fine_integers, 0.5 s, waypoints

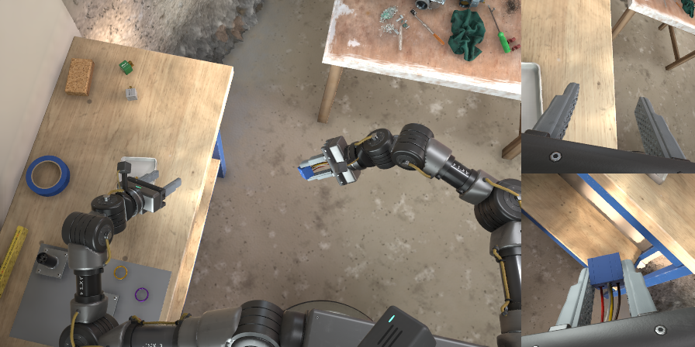R 498 221 124, -20 75 -63, 58 61 54, 29. L 399 573 120, 69 -33 -64, -20 -94 28, 60. Camera 34 254 1423, 31 6 -95, 21 -98 0
49834,22095,12436,-6633,-24119,-10298,2927,39934,57290,11961,25737,-1014,11097,5976

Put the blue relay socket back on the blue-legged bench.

49832,22081,12447,-6647,-24108,-10328,0,44841,41330,14199,21264,-2265,6868,5976
